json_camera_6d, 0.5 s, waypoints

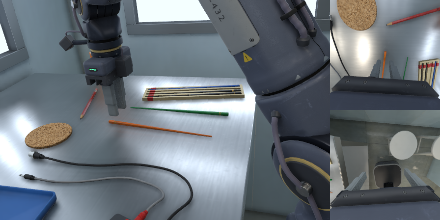R 436 -142 651, 9 89 45, 99 -2 -17, 110. L -105 -7 687, 10 89 46, 37 -46 81, 24. Camera 340, -9 -89 -45
{"right": {"position": [0.436, -0.142, 0.651], "rotation": [0.143, -0.462, 0.875, 0.985, -0.018, -0.170], "gripper": 0.110}, "left": {"position": [-0.105, -0.007, 0.687], "rotation": [-0.925, -0.089, 0.369, 0.367, -0.457, 0.810], "gripper": 0.024}}

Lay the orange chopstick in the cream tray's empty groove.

{"right": {"position": [0.436, -0.142, 0.651], "rotation": [0.143, -0.463, 0.875, 0.985, -0.017, -0.170], "gripper": 0.110}, "left": {"position": [-0.104, 0.021, 0.700], "rotation": [-0.915, -0.100, 0.390, 0.391, -0.454, 0.801], "gripper": 0.024}}
